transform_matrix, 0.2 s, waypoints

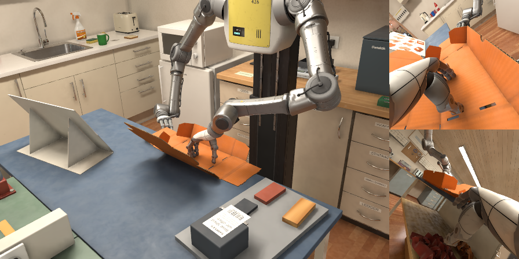R 375 -290 782, 44 60 -67, 39 54 74, 85, tips 10 1 134, 25 102 135, 6 101 136, -11 102 131. L 495 57 858, 1 -1 -100, -12 99 -1, 75, tips 11 -5 134, 25 -97 136, 7 -97 135, -12 -98 131. Base. Camera 1377 886 1592, -63 -63 -45, -68 73 -6
right matrix: -0.810 0.392 0.436 0.375 0.586 0.542 0.602 -0.290 0.000 0.743 -0.669 0.782; gripper: 0.085; thumb: 0.010 0.001 0.134; index: 0.025 0.102 0.135; middle: 0.006 0.101 0.136; ring: -0.011 0.102 0.131
left matrix: -0.993 -0.118 0.008 0.495 -0.118 0.993 -0.008 0.057 -0.007 -0.009 -1.000 0.858; gripper: 0.075; thumb: 0.011 -0.005 0.134; index: 0.025 -0.097 0.136; middle: 0.007 -0.097 0.135; ring: -0.012 -0.098 0.131
base: 0.000 0.000 0.000

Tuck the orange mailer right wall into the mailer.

right matrix: -0.812 0.391 0.432 0.379 0.583 0.545 0.603 -0.277 0.000 0.741 -0.671 0.808; middle: 0.006 0.102 0.136; ring: -0.011 0.103 0.131
left matrix: -0.994 -0.113 0.001 0.493 -0.113 0.993 -0.018 0.057 0.001 -0.018 -1.000 0.847; gripper: 0.060; thumb: 0.013 -0.016 0.134; index: 0.025 -0.096 0.136; middle: 0.007 -0.099 0.136
